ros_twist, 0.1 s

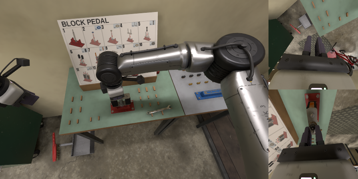R 469 31 151, 0 0 -100, -99 -15 0, 15. L 471 345 203, 13 -11 -98, -65 -76 0, 15. Base. Head -8 60. Camera 226 -10 601, 49 -7 -87, -14 -99 0

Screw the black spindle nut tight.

right_twist: {linear: {x: -0.011, y: 0.001, z: -0.001}, angular: {x: 0.00, y: 0.00, z: 1.73}}
right_gripper: {position: 0.015}
left_twist: {linear: {x: 0.000, y: 0.000, z: 0.000}, angular: {x: 0.00, y: 0.00, z: 0.00}}
left_gripper: {position: 0.015}
cmd_vel: {linear: {x: 0.000, y: 0.000}, angular: {z: 0.00}}
head: {pan: 0.00, tilt: 0.00}
